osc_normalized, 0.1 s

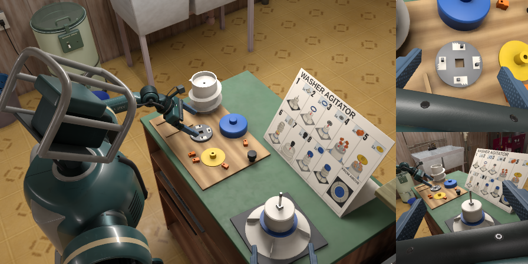R 415 -276 336, 36 93 -6, 93 -36 11, 110. L 404 446 76, 68 -16 -72, -23 -97 0, 110. Base. Camera 164 -701 1202, 15 69 -71, 95 -29 -8

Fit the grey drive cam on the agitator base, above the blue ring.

[0.000, 0.000, 0.000, 0.000, 0.000, 0.000, -1.00, 0.010, -0.006, -0.032, 0.000, 0.000, 0.000, -0.87, 0.000, 0.000, 0.000]
